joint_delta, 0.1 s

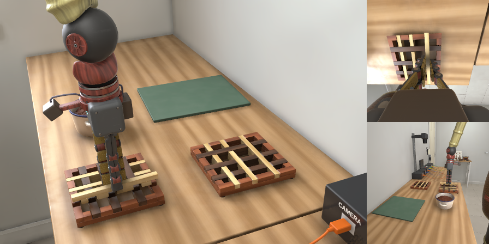R joints 45 19 44 97 10 22 -42, 379 -323 60, 3 5 -100, -22 -97 -6, 10. Torso joints 362. Base. Camera 146 -952 524, 46 75 -47, 84 -55 -5

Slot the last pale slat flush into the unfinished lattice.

R502506505495512495487497 B500500500
